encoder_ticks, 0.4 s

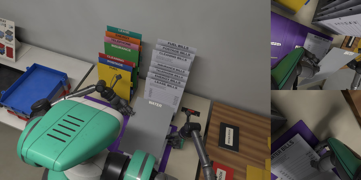R joints 24 70 -24 112 86 -84 105, 404 -258 39, -19 80 -57, 12 -56 -82, 24, tips 14 29 124, 22 66 126, 6 70 125, -10 41 60, -21 37 56. L joints 57 40 -50 115 95 -70 114, 407 -50 193, -40 -91 -10, -35 5 93, 0, tips 14 -41 124, 26 -51 125, 2 -51 124, -10 -40 61, -20 -37 56. Torso joints 202. Base. Camera -153 -252 1137, 59 20 -78, 35 -94 2
2321,2847,1771,3320,3031,1089,3243,24,14,29,124,22,66,126,6,70,125,-10,41,60,-21,37,56,2699,2503,1477,3351,3124,1249,3347,0,14,-41,124,26,-51,125,2,-51,124,-10,-40,61,-20,-37,56,202,0,0,2048

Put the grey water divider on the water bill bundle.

2318,2874,1766,3352,2983,1092,3282,24,15,28,124,25,67,126,7,67,126,-10,40,65,-21,38,58,2699,2504,1478,3351,3125,1250,3347,0,19,-72,108,20,-36,118,5,-39,117,-10,-40,61,-19,-38,56,202,0,0,2048
